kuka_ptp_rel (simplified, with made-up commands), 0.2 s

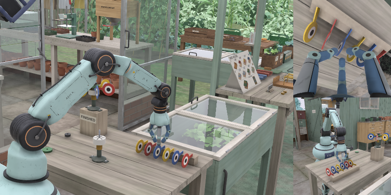R joints 15 37 78 4 54 67, 571 -154 99, 6 1 -100, 10 -99 0, 24, tips 0 -20 146, 18 10 146, -17 10 146. Torso joints 273. Base. Camera -871 -1206 852, 75 59 -29, 63 -78 5

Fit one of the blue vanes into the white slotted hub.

PTP_REL {A1 -0.11, A2 1.29, A3 -0.08, A4 0.40, A5 -0.81, A6 -0.12}
GRIP(24.4)
